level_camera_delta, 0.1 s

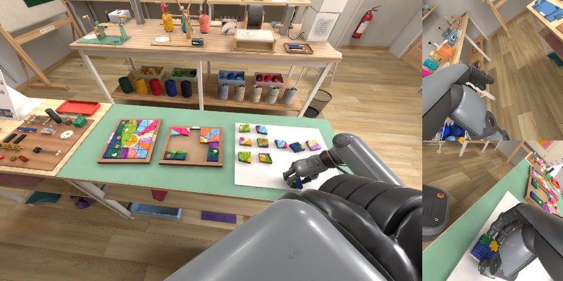R 345 603 285, 0 100 0, -100 0 1, 42, tips 17 17 123, 26 75 124, 6 76 125, -13 40 64. L -633 324 46, 0 100 -1, 99 1 15, 96, tips 17 13 122, 29 -106 123, 6 -107 125, -18 -107 121. Base. Head -31 50. Camera 632, 0 77 64, 100 0 0

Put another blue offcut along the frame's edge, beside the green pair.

R499487500500500500485t501510499i500494499m500494499r500500498 L500500500r500500500 B500500500
